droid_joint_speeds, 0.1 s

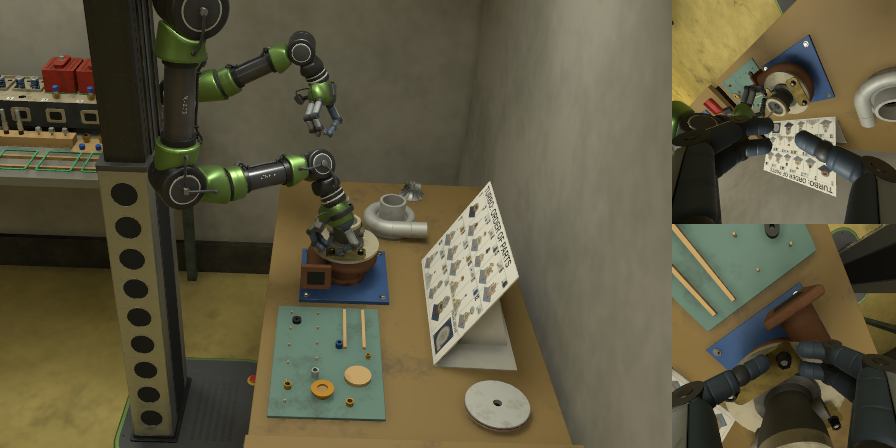R joints -31 -14 103 -32 -72 -115, 374 -100 119, -7 4 -100, -87 48 8, 26, tips 0 -22 130, 12 21 130, -12 21 131. L joints 0 -25 142 0 -88 -116, 351 140 322, 13 -58 -81, 60 69 -40, 21, tips 0 19 129, 12 -18 131, -12 -19 130. Torso joints 830. Base. Camera 342 -1667 1184, 2 85 -53, 100 0 4

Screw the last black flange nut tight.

[0.07, -0.06, 0.05, 0.21, 0.36, -0.62, 0.83, 0.000, 0.000, 0.000, 0.000, 0.000, 0.000, 0.000, 0.000, 0.000, 0.00, 0.00, 0.00, 0.00, 0.00, 0.00, 0.84, 0.000, 0.000, 0.000, 0.000, 0.000, 0.000, 0.000, 0.000, 0.000, 0.000, 0.000, 0.000, 0.00]
